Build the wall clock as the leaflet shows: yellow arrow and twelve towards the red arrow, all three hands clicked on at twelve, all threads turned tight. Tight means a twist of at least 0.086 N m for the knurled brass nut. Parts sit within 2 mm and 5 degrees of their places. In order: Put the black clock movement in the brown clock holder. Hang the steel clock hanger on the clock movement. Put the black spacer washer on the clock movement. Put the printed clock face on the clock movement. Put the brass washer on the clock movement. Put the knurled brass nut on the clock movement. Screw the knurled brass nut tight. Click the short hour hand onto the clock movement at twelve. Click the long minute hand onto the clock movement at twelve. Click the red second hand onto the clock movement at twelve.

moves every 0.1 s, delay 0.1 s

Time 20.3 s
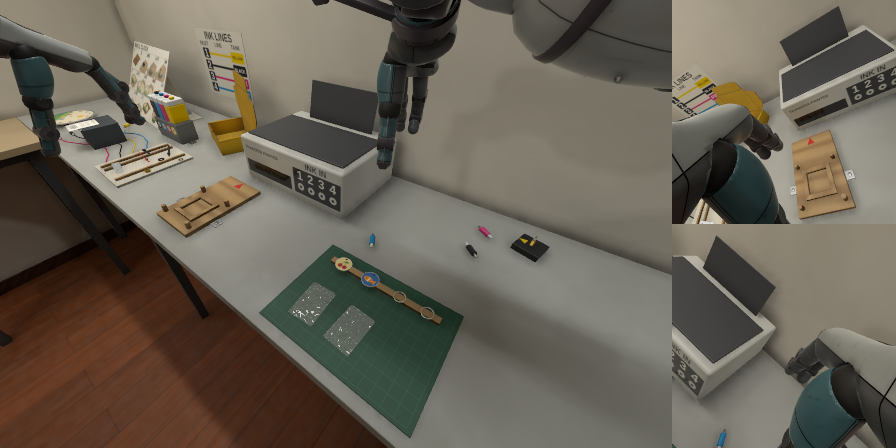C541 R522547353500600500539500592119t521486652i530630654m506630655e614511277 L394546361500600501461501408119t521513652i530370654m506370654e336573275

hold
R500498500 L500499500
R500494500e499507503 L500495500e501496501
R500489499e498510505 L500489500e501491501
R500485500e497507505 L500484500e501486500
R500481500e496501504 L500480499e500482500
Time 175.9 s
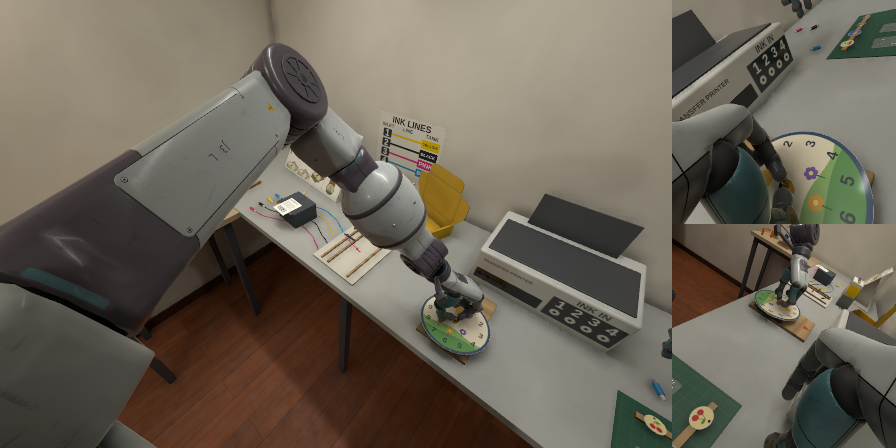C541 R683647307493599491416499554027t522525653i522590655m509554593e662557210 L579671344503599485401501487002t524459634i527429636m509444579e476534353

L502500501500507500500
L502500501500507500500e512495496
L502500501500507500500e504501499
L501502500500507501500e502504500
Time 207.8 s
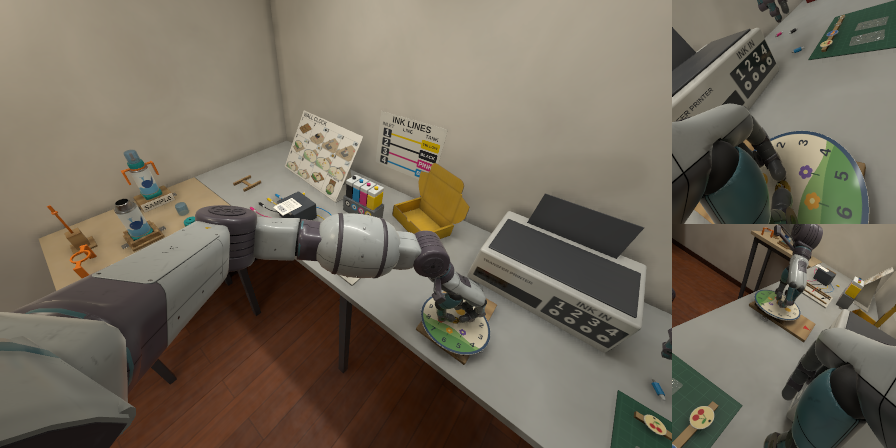C541 R683647307493599491416499554027t522525653i522590655m509554593e662557210 L580671344499599489400500503003t524460633i527428635m509444578e443596346

L503501500499536500500
L503500500499539500500
L503500499499546500500
L503500498499552501500
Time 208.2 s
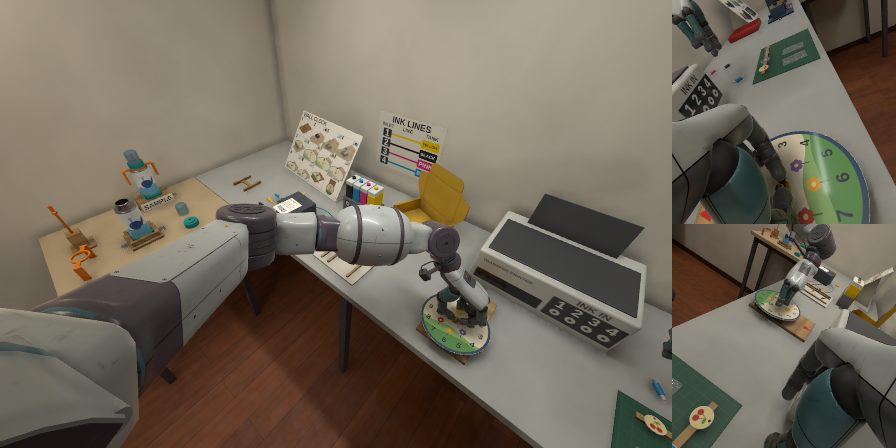C541 R683646307493599491416499554027t522525653i522590655m509554593e662557210 L580671344494599491414500551003t525460633i527428635m509444578e455596346

L503500498499556501500
L502500497500558501500
L501500497500558501500e570482483
L501500497501557502500
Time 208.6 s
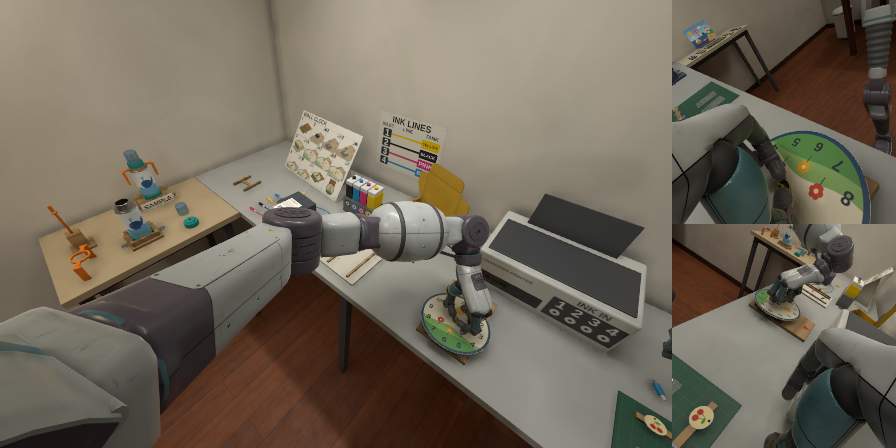C541 R683646307493599491416499554027t522525653i522590655m509554593e662557210 L580671343490599497473501596003t525460633i527428635m509444578e479594342

L501500498501554502500
L500500498501549502500e541485486
L500500498501540502500
L500500499501529502500
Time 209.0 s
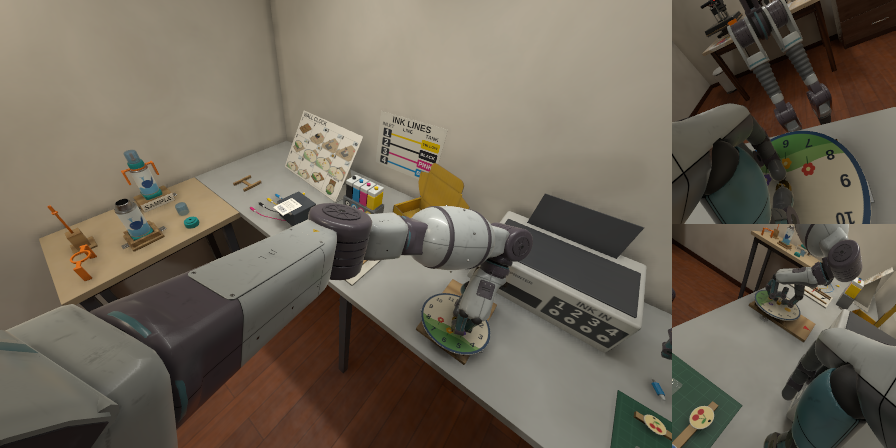C541 R683647307493599491416499554027t522525653i522590655m509554593e662557210 L579672343491599506553500585003t525460633i527428635m509444578e501587335

L501500499500515501500
hold
hold
L501500499501499501500i501505497
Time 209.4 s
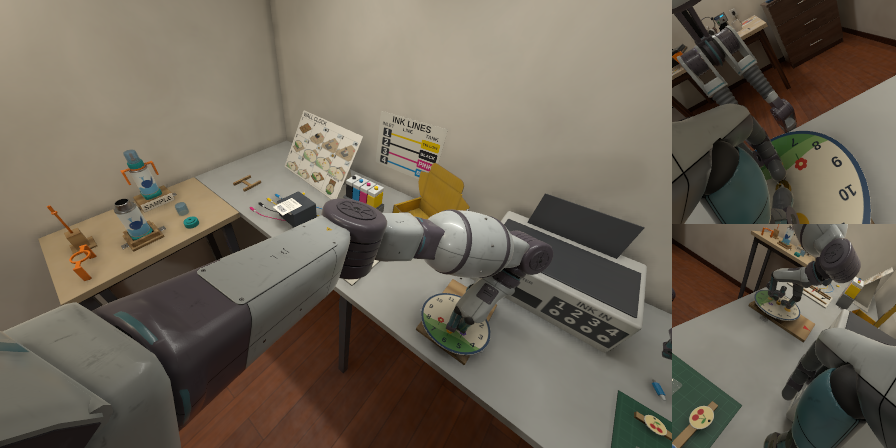C541 R683646307493599491416499554027t522525653i522590655m509554593e662557210 L579672342492599508568500573003t525459633i527428635m509444578e504586334

L501499499501498501500t500497499i500502499
L501499499500498500500t500501500i500499500
L501499500500498500500
L501500500500497500500t500502500i500499500
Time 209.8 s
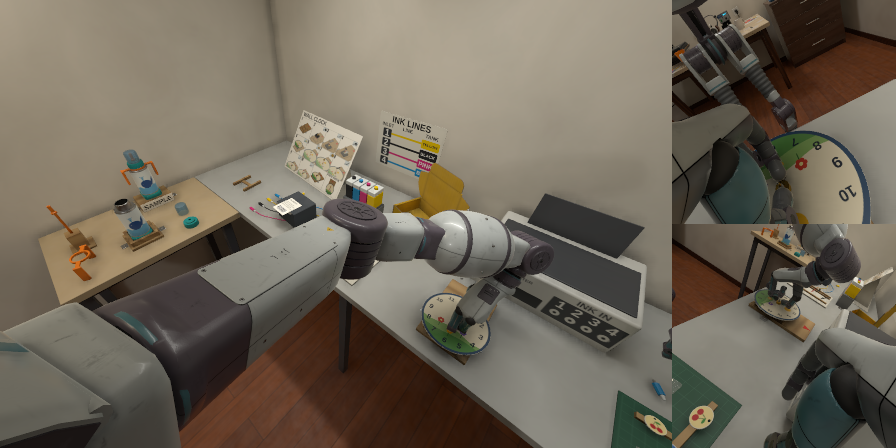C541 R683646307493599491416499554027t522525653i522590655m509554593e662557210 L579671342491599508566500575003t525459633i527427635m509444578e503586334

L501500500500497500500t500504500i499495500m500501506
L500500500500495500500t500502500i499495500m500502509
L500500500500492500500m500502509
L500500501500481500500m500500508
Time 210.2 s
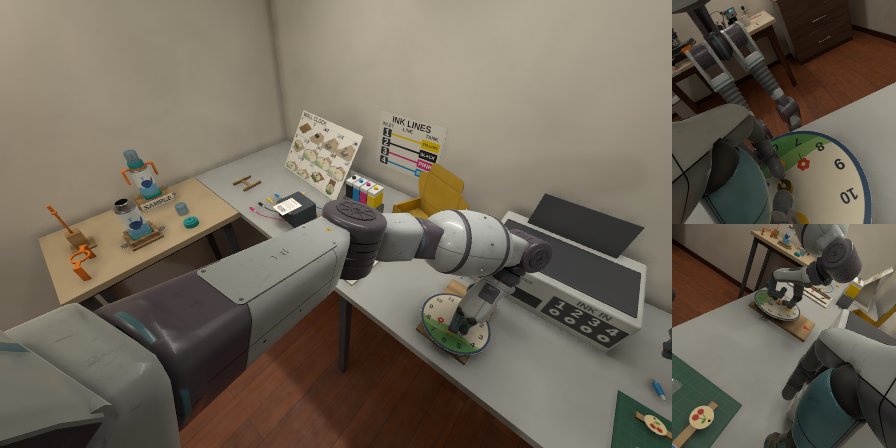C541 R683646307493599491416499554027t522525653i522590655m509554593e662557210 L579671342491599508562500579008t525462633i526422635m509446585e503586335

L501501501500470500500e484506506
L501500503500457500500m500499504
L501500503500448500500
L499501503499443499500e443517518
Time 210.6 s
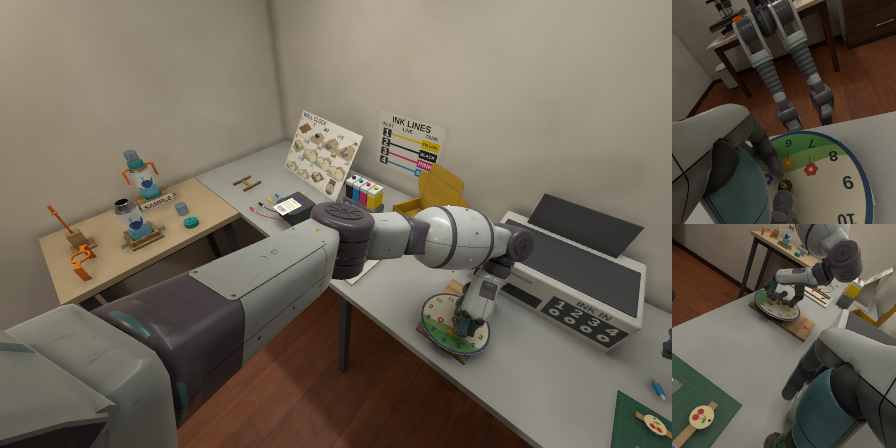C541 R683647307493599491416498554027t522525653i522590655m509554593e661557210 L580671343487599503519499598008t525462633i526422635m509446592e492591338

L499501503499442499500
L499498504500442498500e428514516
L498500503500443498500e427513512
L498500502499448498500
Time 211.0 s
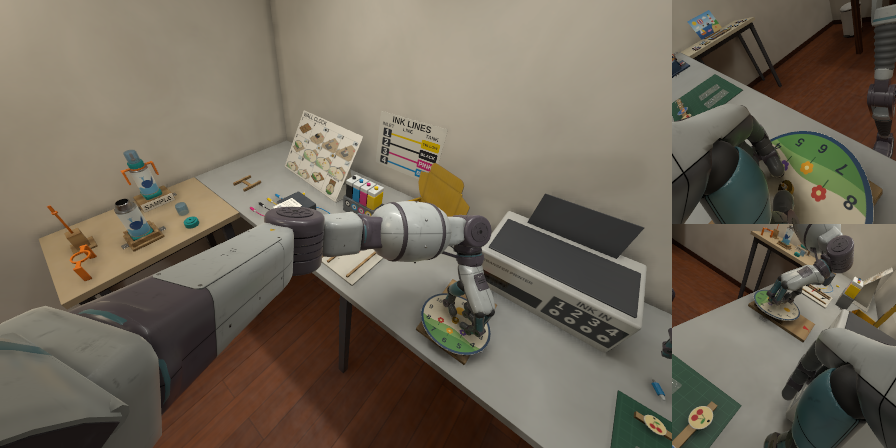C541 R683647307493599491416499554027t522525653i522590655m509554593e662557210 L580672343488599494442498581008t525462633i526422635m509446593e467596344

L498499502499453498500
L498500501500457498500
L498500501500461498500
L498500500500465498500
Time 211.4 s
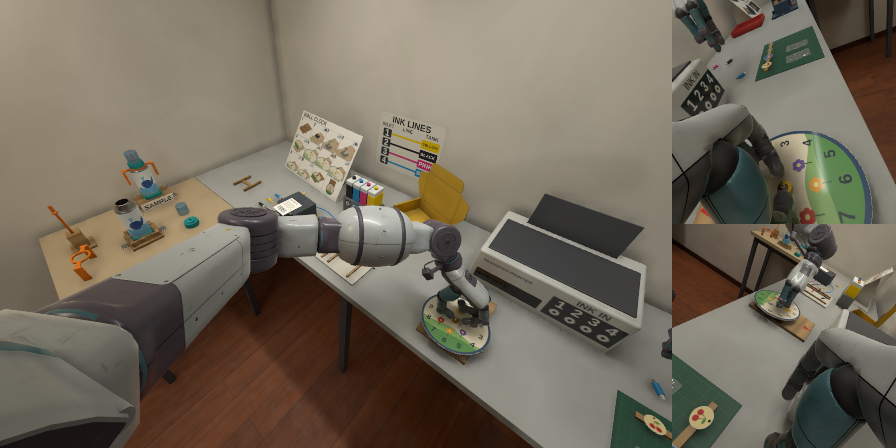C541 R683647307493599491416499554027t522525653i522590655m509554593e662557210 L580672344494599489407498536008t525462633i526422635m509446593e451597346

L498500500501466499500e474506498
L498500499501466499500
L498501499501466499500
L498500500501466499500
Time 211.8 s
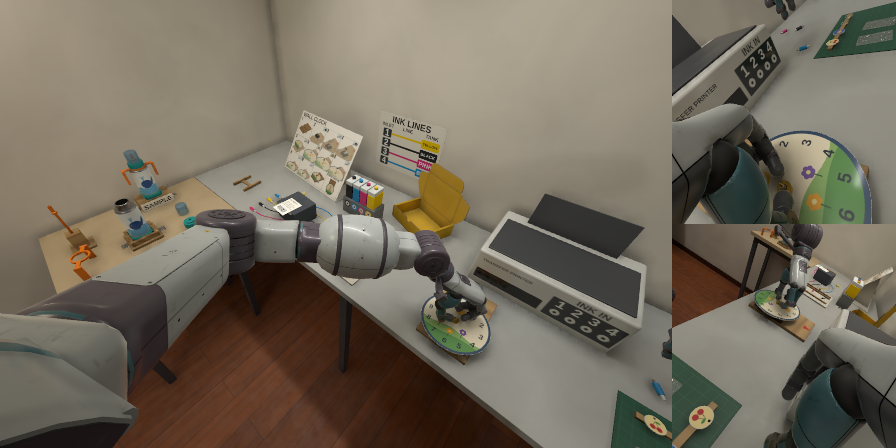C541 R683647307493599491416499554027t522525653i522590655m509554593e662557210 L579671344502599487402499482008t525462633i526422635m509446593e439601344

L499500499501463500500
L499500499501459500500
L499499499502454500500e512537476
L499500499502449501500
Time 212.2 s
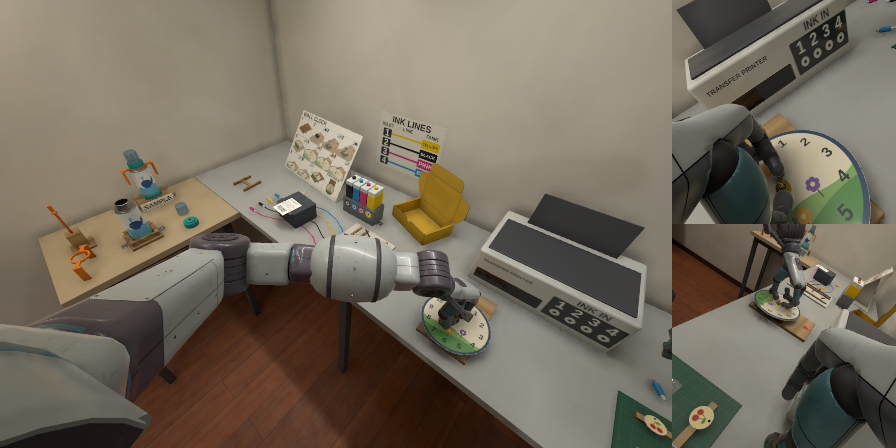C541 R683646307493599491416499554027t522525653i522590655m509554593e662557210 L579671344507599488420499440008t525462633i526422635m509446593e438611338

L499499498502445501500e538537471
L499500497502445501500
L500499497502448502500e551527471
L500500496502457502500
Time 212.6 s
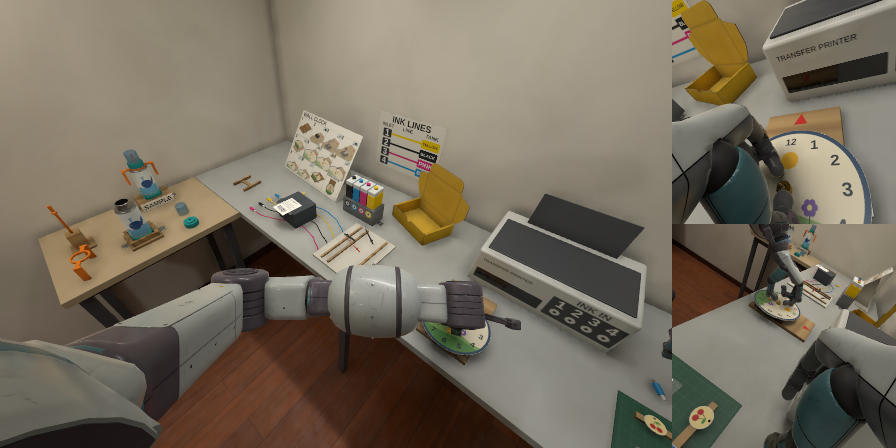C541 R683646307493599491416499554027t522525653i522590655m509554593e662557210 L578671344514599496482498402008t525462633i526422635m509446593e450626326

L501499497502467503500
L500501498502481503500
hold
L499500500501499501500
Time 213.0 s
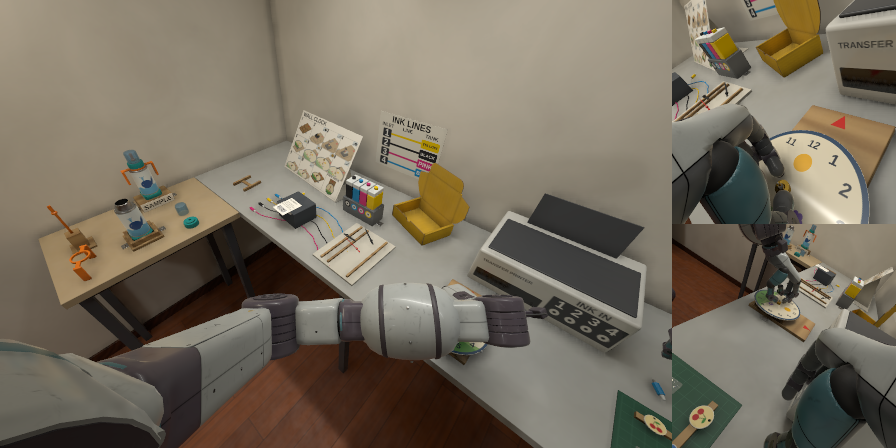C541 R683647307493599491416499554027t522525653i522590655m509554593e661557210 L578671343513599503529499404008t525462633i526422635m509446593e465632318

hold
Lt499498500i500502500
L500500500500501500500t500495500i501505500
L500500500500502500500
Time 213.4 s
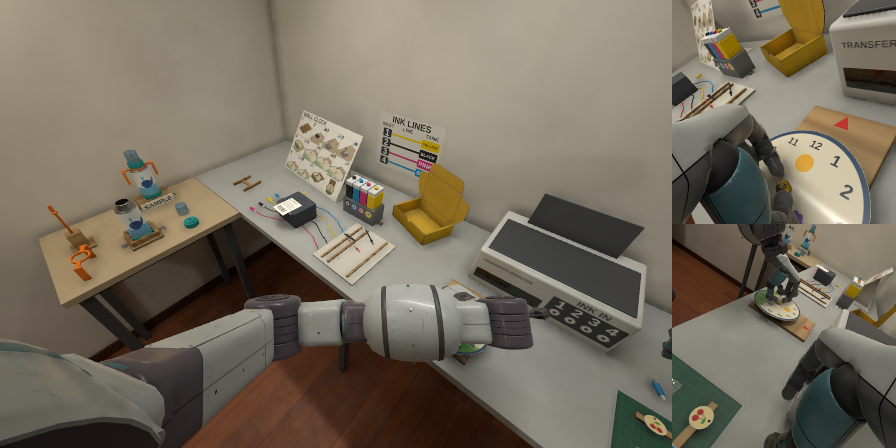C541 R683647307493599491416499554027t522525653i522590655m509554593e662557210 L578671343512599504529500404007t524462633i526422635m509446593e466632318

L500500501500502500500t500496500i501505500
L500500501500502500500t500502500i501505500
L500500501500503500500t500502500i500501500
L500501500500505500500t500498498i500502498m500500499
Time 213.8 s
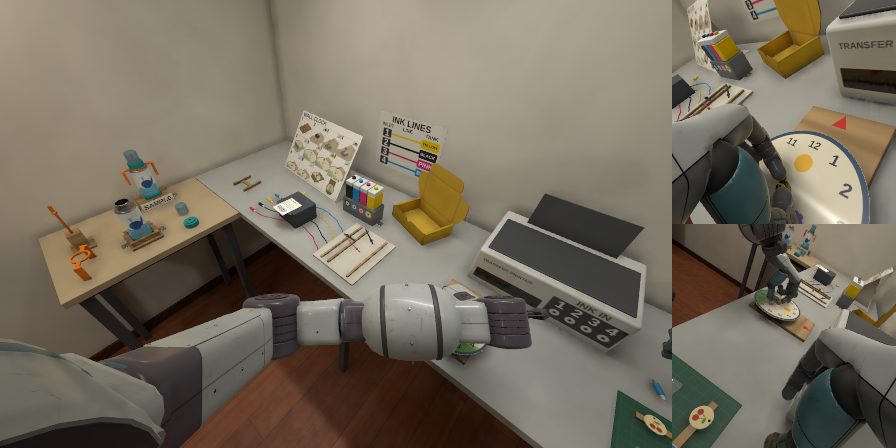C541 R683647307493599491416499554027t522525653i522590655m509554593e662557210 L578671344512599503527500404002t524459634i527428636m509446593e465632318

L501500500500507500500t500495498i500504497m500501496e492495507
L500500500500511500500t501492497i501507497
L501500501500520500500m500500496
L500501502500531500500m500500496e468485519
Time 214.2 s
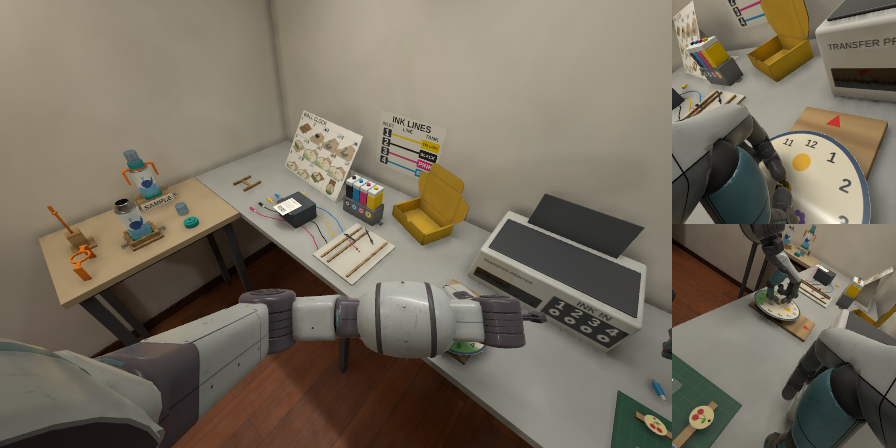C541 R683647307493599491416499554027t522525653i522590655m509554593e662557210 L578671344512599502517500401002t524459633i527428635m509447590e462630321

L501501502499543499500m500500496
L502502503499551499500m500500496e453470529
L502502502499555499500m500500496
L502502502499555499500e467461529
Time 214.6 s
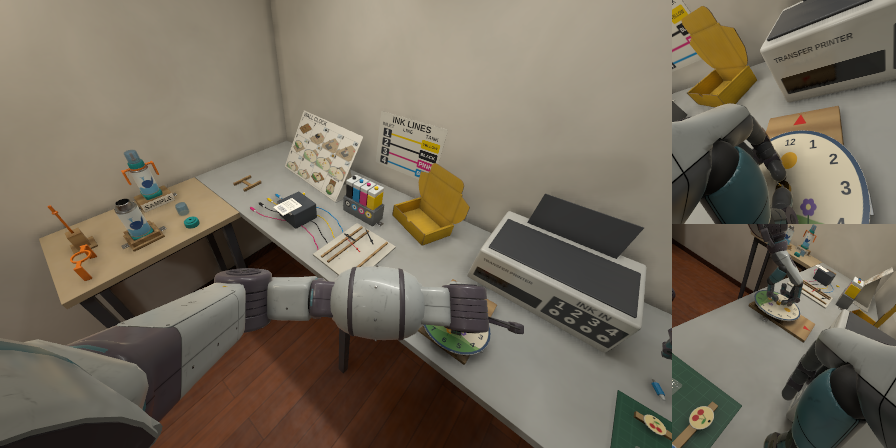C541 R683647307493599491416499554027t522525653i522590655m509554593e662557210 L579671344510599495454500411002t524459633i527428636m509446584e444618333

L502502501498550499500m500500496
L502502501498544499500
L502502501498540499500e500464521
L502502501498536499500m500498499
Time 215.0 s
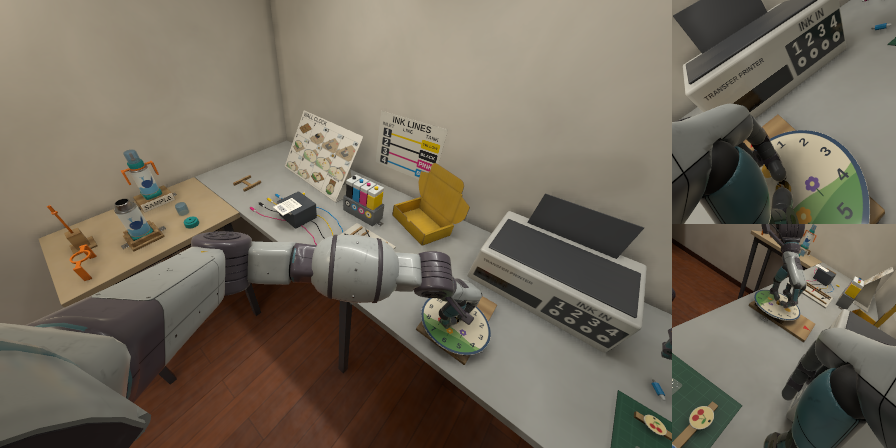C541 R683647307493599491416499554027t522525653i522590655m509554593e662557210 L579671344504599490408500461002t524460633i527428635m509446580e439603343

L502502501498534499500e513471515
L502501500498533499500e518477512
L502501501499533500500
L503501500499534500500
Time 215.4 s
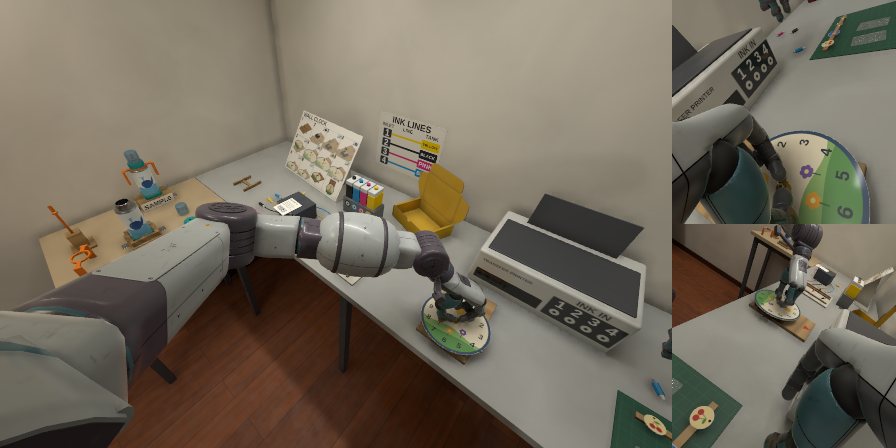C541 R683647307493599491416499554027t522525653i522590655m509554593e662557210 L580671344500599488400500502003t525460633i527428635m509444579e443594347

L503501499499536500500
L503501499499539500500e537515490
L503501499499546500500
L503501498499552500500
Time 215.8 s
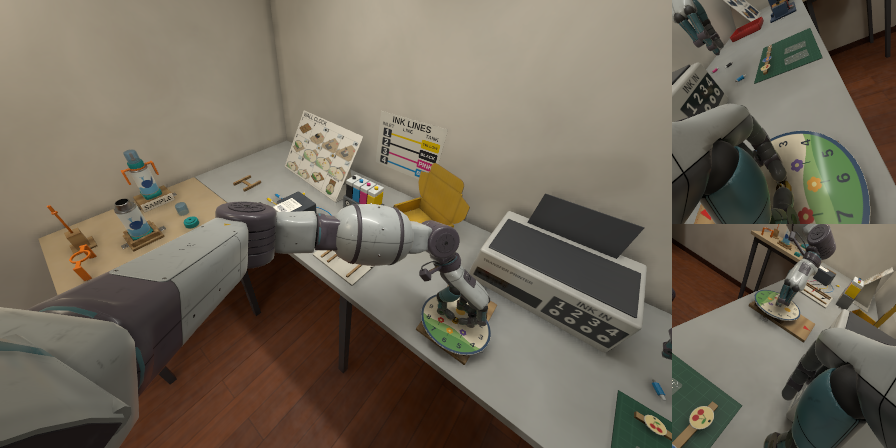C541 R683646307493599491416499554027t522525653i522590655m509554593e662557210 L580671344494599490413500550003t525460633i527428636m509444579e455596346

L503501497500556501500
L502501497500557501500e572485487
L502500497500558501500
L501500497500557502500
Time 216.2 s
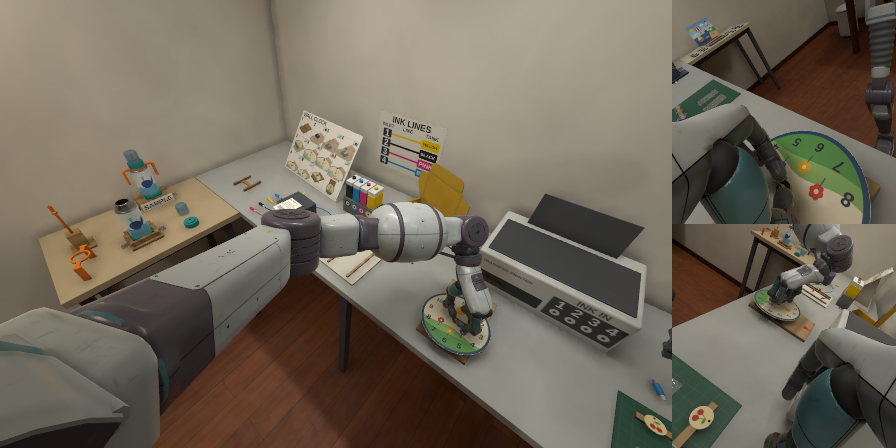C541 R683646307493599491416499554027t522525653i522590655m509554593e662557210 L580672343490599498481501598003t525459633i527428636m509444579e485593340

L500500497501555502500e555482482
L500500498501550502500
L500500498501541502500
L500500499501529502500
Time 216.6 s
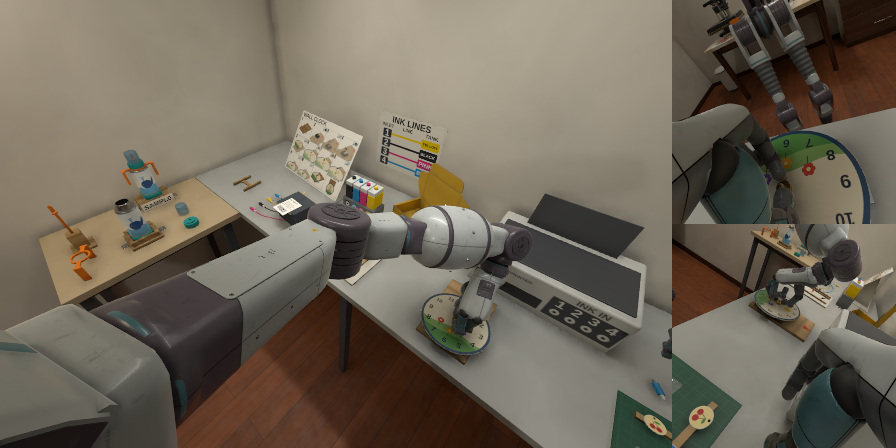C541 R683647307493599491416499554027t522525653i522590655m509554593e662557210 L579672343491599505546500589002t525459633i527428636m509444579e499588336

L501500499501516501500t499492497
hold
hold
hold
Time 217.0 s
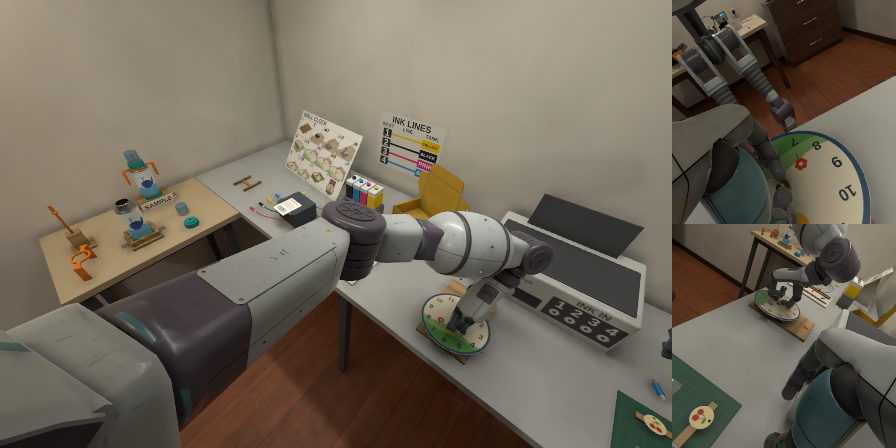C541 R683647307493599491416499554027t522525653i522590655m509554593e662557210 L579672343492599508568499574002t525459634i527428636m509444579e503587334

L501500499500499501500t499495498i501505498
L501500499500498501500t500499499i500501499
L501500499500498500500t500501500i500499500
L501500499500498500500
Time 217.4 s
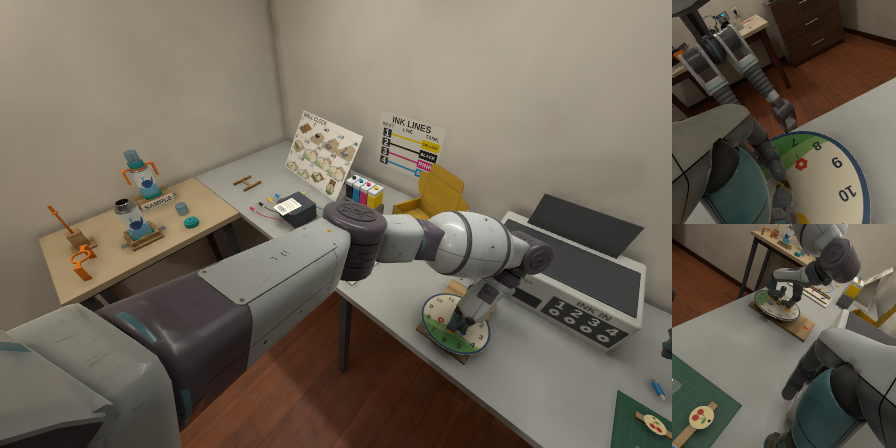C541 R683647307493599491416499554027t522525653i522590655m509554593e662557210 L579672343491599508567500574002t525459634i527428636m509444579e504587334

L501499500500498500500t500502500i500498500
L501499500500497500500t500504500i499495500m500501505
L500500500500495500500i499495500m500500507
L500500500500492500500t500501500m500500507e498499502
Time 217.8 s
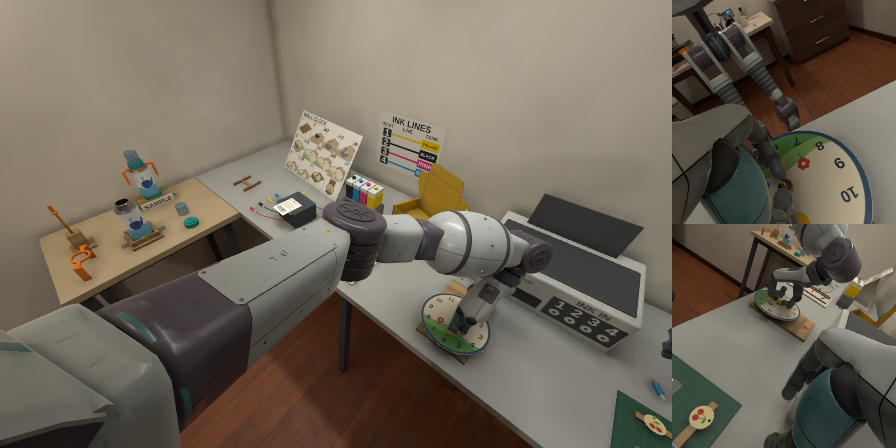C541 R683647307493599491416499554027t522525653i522590655m509554593e662557210 L580671342491599508564500577005t525461634i527425636m509445580e503587334

L501500501500481500500m500500507
L502499502500469500500m500501506
L500502502499457500500i500500499m500501505e470513511
L500501503500449500500
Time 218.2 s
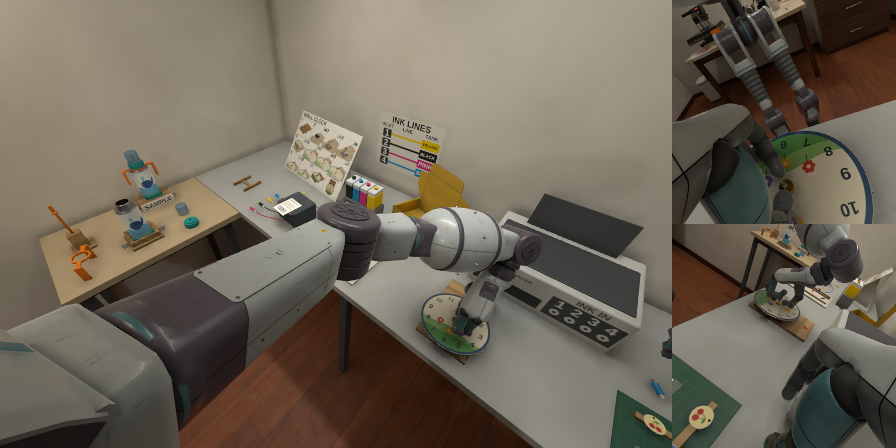C541 R683647307493599491416499554027t522525653i522590655m509554593e661557210 L580671343489599506543500590008t525462633i526422636m509445590e500588335

L500500503500444499500
L499500503499442499500e433518517
L498500503499441498500
L498500503499442498500e427512512
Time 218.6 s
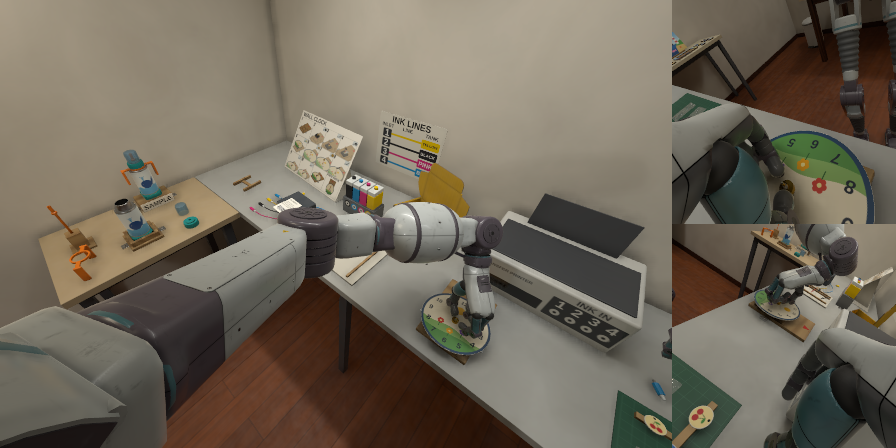C541 R683647307493599491416499554027t522525653i522590655m509554593e662557210 L580671343487599496460499592007t525462634i526422635m509446593e473596343

L498500502499448498500
L498499502499453498500
L499500500500457498500
L498501500500461498500e460507500
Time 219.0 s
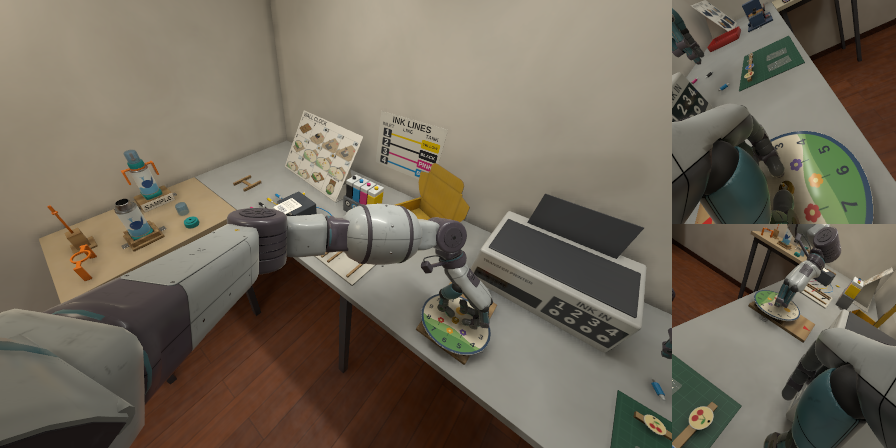C541 R683647307493599491416499554027t522525653i522590655m509554593e662557210 L580671344492599490413499549007t525462634i526422635m509446593e456598345

L498500500500465498500
L497501500500466499500
L498500500501466499500
L499500499501466499500
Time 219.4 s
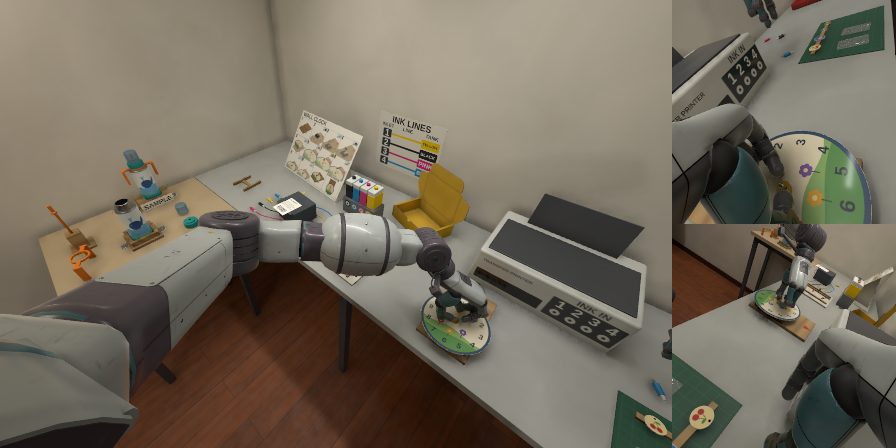C541 R683646307493599491416499554027t522525653i522590655m509554593e662557210 L580671344500599487400499494007t525462634i526422635m509446593e441600344

L498501499501466500500
L499500499501463500500
L499500499501458500500
L499500498502454500500
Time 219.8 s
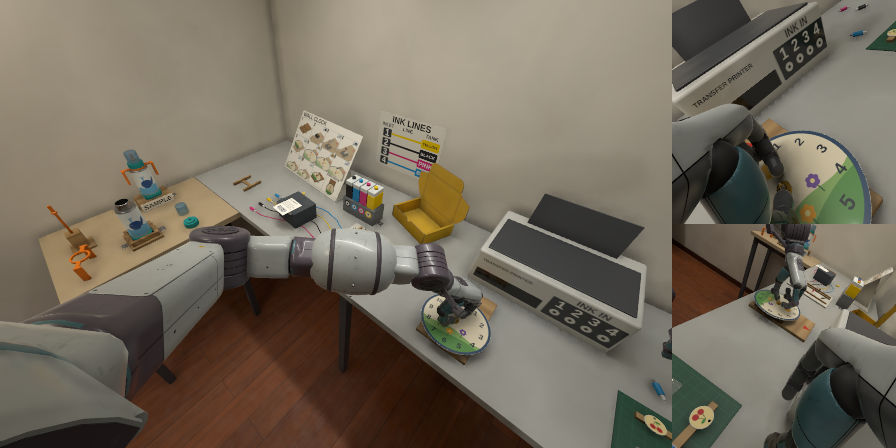C541 R683646307493599491416499554027t522525653i522590655m509554593e662557210 L579671344505599488412499453007t525462634i526422635m509446593e438607340

L498500499502449500500e524539472
L499500498502445501500
L499500497502445501500e547533469
L500500496502449502500
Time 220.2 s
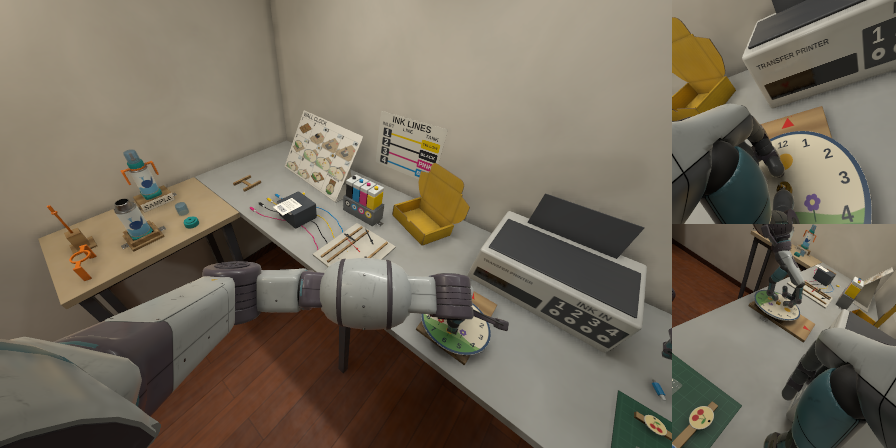C541 R683646307493599491416499554027t522525653i522590655m509554593e662557210 L579671344513599495472498404007t525462634i526422635m509446593e451627326

L500499497502457502500
L500501497501467503500e540513479
L499500499501481502500
L500500500501492502500
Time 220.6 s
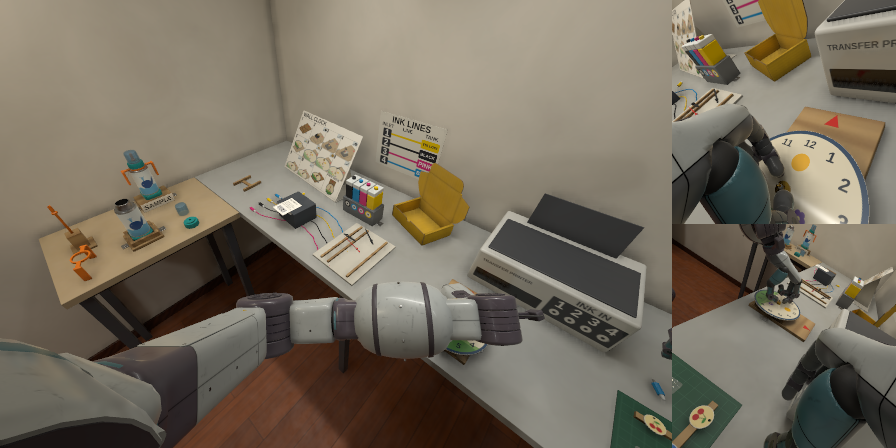C541 R683647307493599491416499554027t522525653i522590655m509554593e661557210 L578671344513599502527498404007t525462634i526422635m509446593e465633317

hold
hold
hold
hold
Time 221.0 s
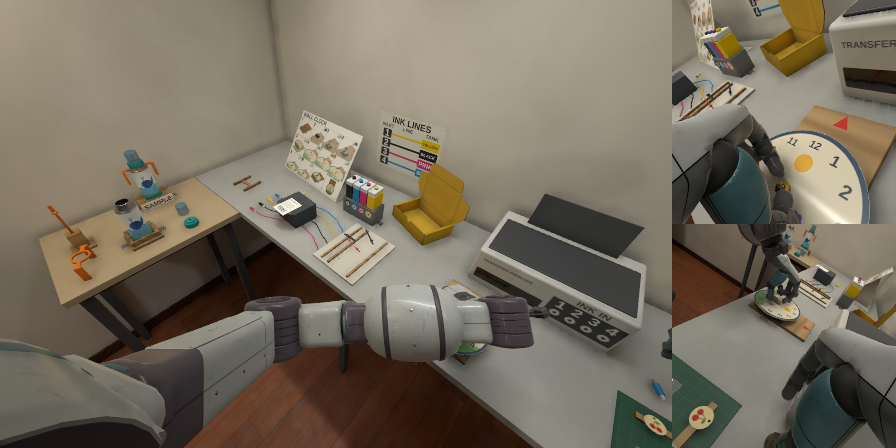C541 R683647307493599491416499554027t522525653i522590655m509554593e662557210 L578671344512599503530499405007t525462634i526422635m509446593e466633317

L500500500500501500500t499497500i500503500
L500500500500502500500t500495500i501505500
L499500500500503500500
L499500501500503500500t500497500i501505500
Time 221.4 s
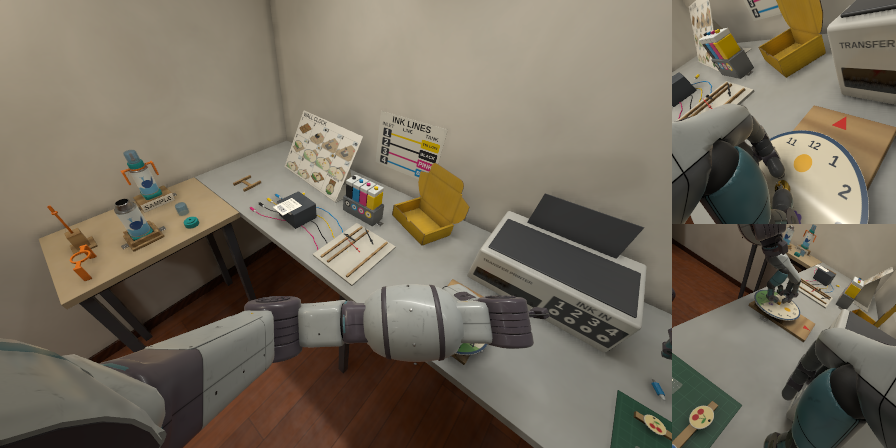C541 R683647307493599491416499554027t522525653i522590655m509554593e662557210 L578671344512599503528499404004t524459633i526424635m509446593e466633317

L500500501500503500500t500502500i499500500
L500500500500504500500t500499498i500502499m500500499
L500500500500507500500t500496497i500504498m500500496
L500500500500511500500t500493497i501507497
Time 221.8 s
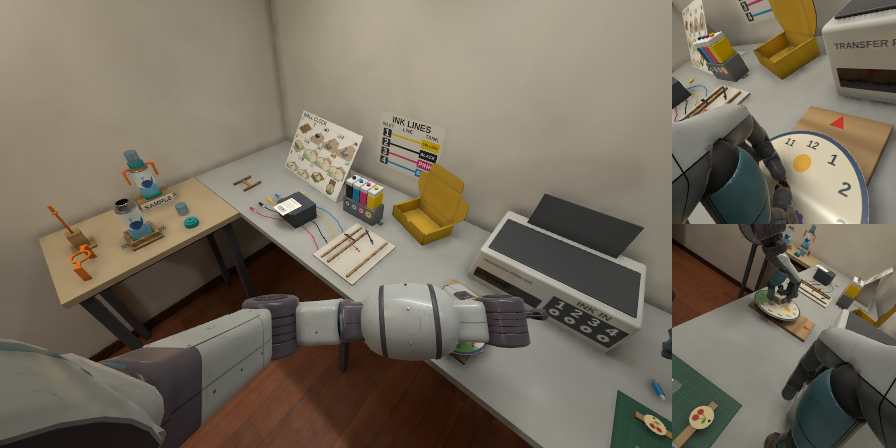C541 R683647307493599491416499554027t522525653i522590655m509554593e662557210 L578671344512599503523500403002t524458633i527427635m509446592e463632318

L501500501500520499500m500500496e478491514
L500501502500531499500m500500496
L500501503500543499500t501493497m500500496e457477527
L501502503499551499500m500500496
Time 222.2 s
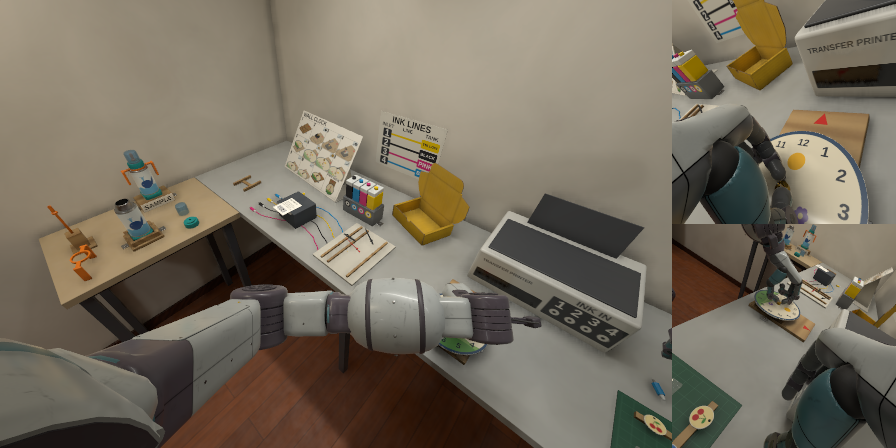C541 R683647307493599491416499554027t522525653i522590655m509554593e662557210 L579671344512599500497500400001t524458633i527427635m509446587e456629323

L501502503499554499500m500500496e457464530
L502502503499554499500
L502502502498550499500m500500497
L502502502498544499500e490463524
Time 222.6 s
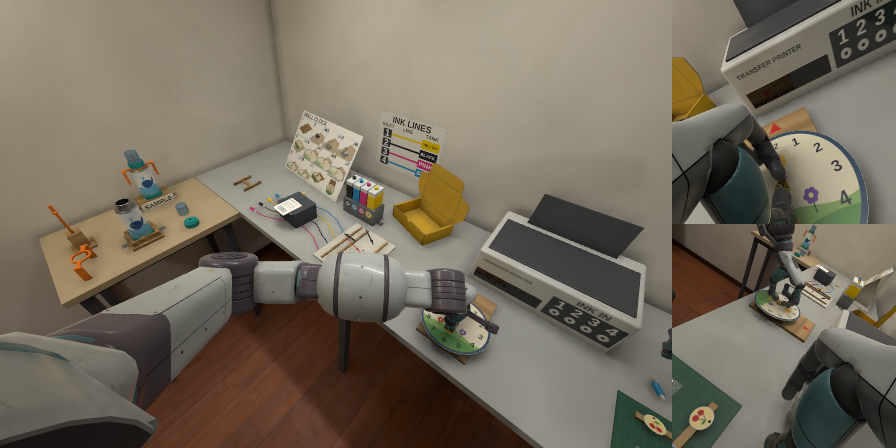C541 R683647307493599491416499554027t522525653i522590655m509554593e662557210 L580672344507599492424500435002t524459633i527428635m509446582e440611338

L502502502498540498500m500499498
L502501502498537499500
L502501502498534499500e513471516
L503501502499533499500e518476513
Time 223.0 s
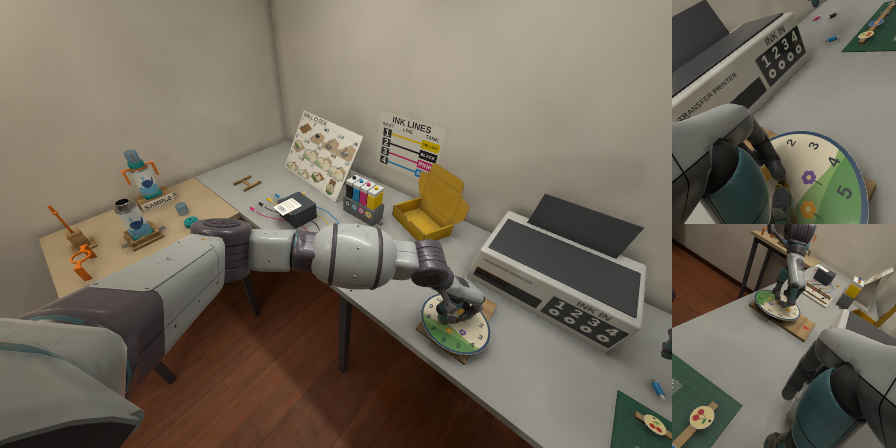C541 R683647307493599491416499554027t522525653i522590655m509554593e662557210 L580671344501599489401500485002t524459633i527428635m509445579e441598346

L503501502499533499500
L503501501499534500500
L504500501499536500500
L504500500499539500500
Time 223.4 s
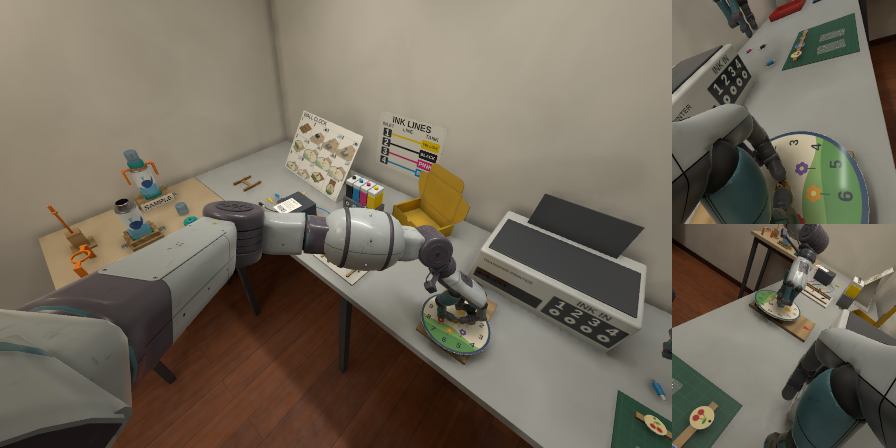C541 R683646307493599491416499554027t522525653i522590655m509554593e662557210 L580671344497599489403500525003t525459633i527428635m509445579e448595347

L503501500499544500500
L503501499499550500500
L503501498500555501500
L503500497500557501500
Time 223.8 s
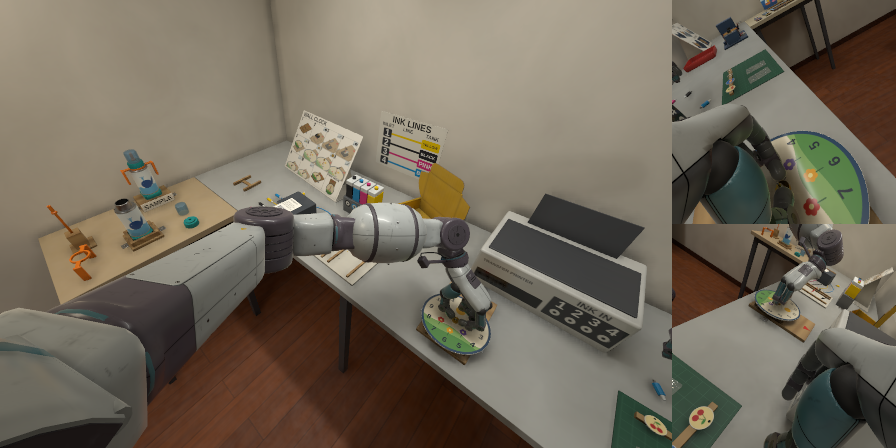C541 R683646307493599491416499554027t522525653i522590655m509554593e662557210 L580671343492599493443501582002t526459633i527428635m509445579e472596343

L503500497500558501500e572482483
L502500497501557502500
L502500497501555502500
L501500497501550502500e545484484
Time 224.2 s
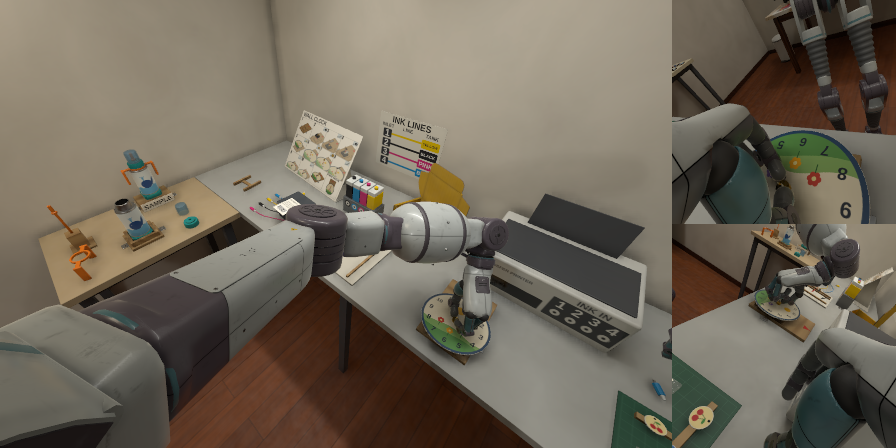C541 R683646307493599491416499554027t522525653i522590655m509554593e662557210 L580672343490599502519500598002t526459633i527427635m509445579e495590337

L501500498501542502500
L501500498501531502500
L501500498501517501500
L501500499500507501500
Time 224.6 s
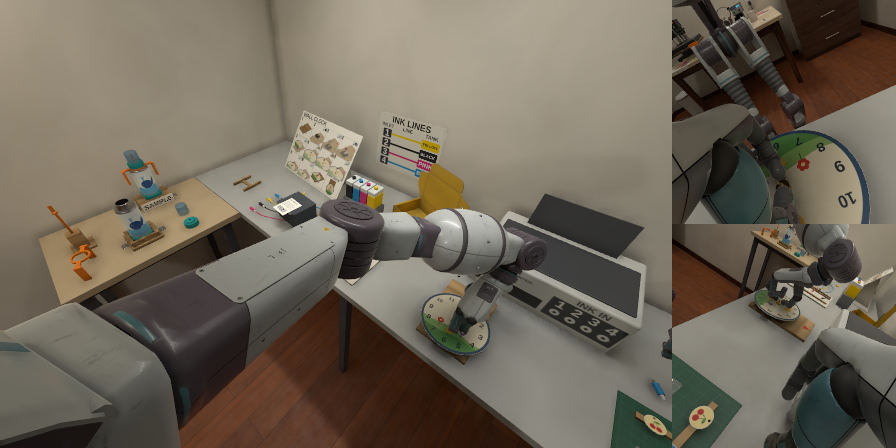C541 R683647307493599491416499554027t522525653i522590655m509554593e662557210 L579672343492599507563500577002t526458633i527427635m509445579e503586335

hold
hold
Lt499495498i501505498
Lt499498499i500502499
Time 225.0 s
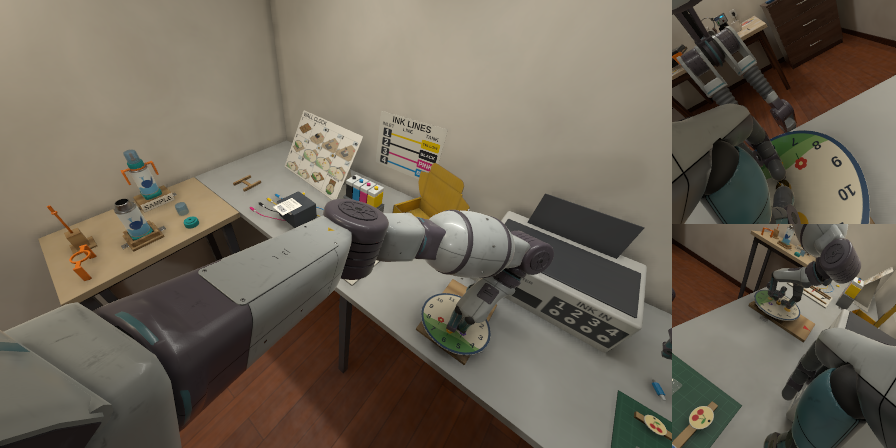C541 R683647307493599491416499554027t522525653i522590655m509554593e662557210 L579672343492599508568500573002t526458633i527427635m509445579e504586334

Lt500501500i500499500
hold
L501499499t500502500i500498500
Lt499503500i499496500m500501504
